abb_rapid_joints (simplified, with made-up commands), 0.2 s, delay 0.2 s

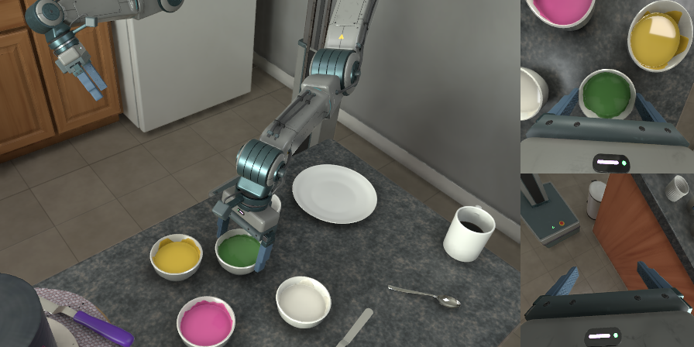R joints 54 -5 44 32 -109 40, 724 -73 110, -25 52 -81, 52 78 35, 110. L joints 52 22 38 17 -83 -17, 766 508 46, 17 -1 -99, 0 -100 1, 101. Torso joints 891. Camera 1218 954 815, -55 -50 -67, -71 70 7
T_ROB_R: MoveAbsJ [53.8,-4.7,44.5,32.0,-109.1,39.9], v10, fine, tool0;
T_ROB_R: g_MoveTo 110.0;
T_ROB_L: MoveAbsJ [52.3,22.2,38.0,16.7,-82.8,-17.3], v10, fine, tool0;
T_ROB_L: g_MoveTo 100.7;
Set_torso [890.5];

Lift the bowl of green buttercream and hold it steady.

T_ROB_R: MoveAbsJ [54.1,-6.4,37.7,43.5,-101.9,50.9], v300, fine, tool0;
T_ROB_L: MoveAbsJ [47.9,20.1,54.6,16.1,-93.9,-11.6], v400, fine, tool0;
T_ROB_L: g_MoveTo 92.0;
